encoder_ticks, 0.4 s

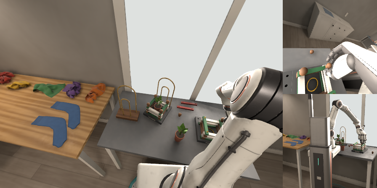R joints 33 16 115 -61 80 105, 364 -359 145, -1 1 -100, -77 -63 0, 29, tips 21 41 176, 34 91 178, 9 92 178, -14 57 94, -30 55 85. Torso joints 502. Base. Camera 23 159 792, 71 3 -70, 4 -100 0
2427,2228,3351,1352,2964,3240,29,21,41,176,34,91,178,9,92,178,-14,57,94,-30,55,85,502,0,0,2048

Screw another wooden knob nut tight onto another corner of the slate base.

2460,2071,3552,1283,2591,3084,29,21,41,177,34,91,178,9,93,178,-14,57,94,-30,56,84,502,0,0,2048
